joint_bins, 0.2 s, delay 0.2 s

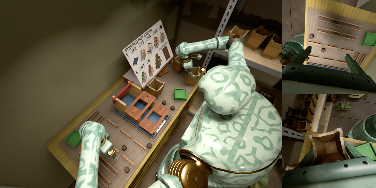R joints 109 76 -113 112 144 -135 63, 329 -437 934, -45 -20 -87, -40 92 0, 90. L joints 119 69 -106 118 132 -108 -8, 425 332 1005, 0 0 -100, 100 0 0, 110. Torso joints 295. Base. Camera 148 371 1739, 37 -44 -82, -79 -61 -3

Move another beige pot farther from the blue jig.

133 137 127 105 137 120 133 185 128 128 128 128 128 128 127 255 128 128 128 128
